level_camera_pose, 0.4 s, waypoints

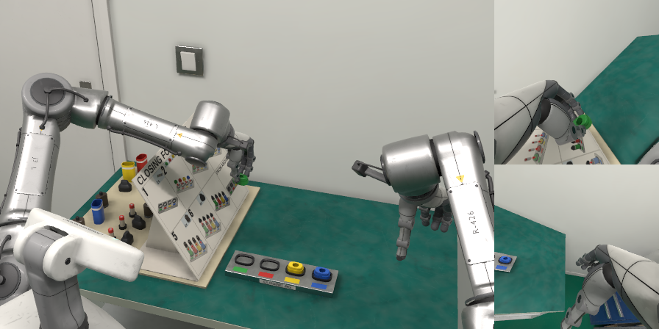R 308 641 841, 0 100 0, 68 0 73, 104, tips 9 -10 133, 25 112 135, 7 113 135, -11 113 131. L -16 757 1251, 0 100 6, -48 5 -87, 17, tips 16 -33 134, 26 -66 135, 7 -66 135, -11 -47 60. Base. Camera 959, 0 50 86, 100 0 0
R577660460500600500568500573104t500500500i500500500m500500500r500500500 L496689563500600506452505413017t500500500i500500500m500500500r500500500 B500500500

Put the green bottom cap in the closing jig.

L498716539499600505468504405002t499487496i499507498m500506498
